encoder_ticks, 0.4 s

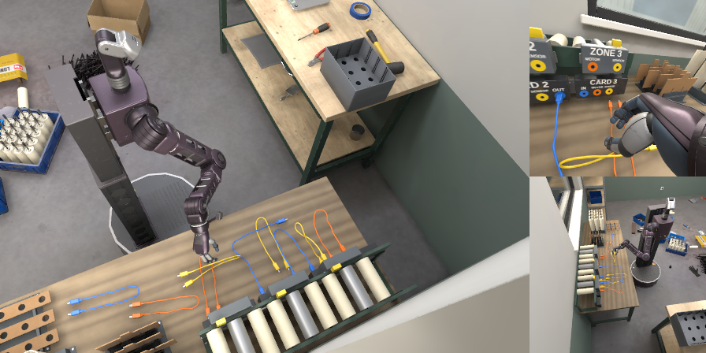R joints 39 7 105 132 158 78 -166, 104 -551 880, 35 -35 -87, -70 -71 0, 21, tips 13 23 104, 21 56 106, 5 56 105, -8 34 55, -18 33 50. Torso joints 655. Base. Camera -47 -955 2232, 30 38 -87, 86 -50 8
2495,2125,3242,3552,3848,2932,155,21,13,23,104,21,56,106,5,56,105,-8,34,55,-18,33,50,655,0,0,2048

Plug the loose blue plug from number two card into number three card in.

2540,2023,3164,3511,3840,2870,115,21,12,23,104,21,56,106,5,56,105,-8,34,55,-18,33,50,655,0,0,2048
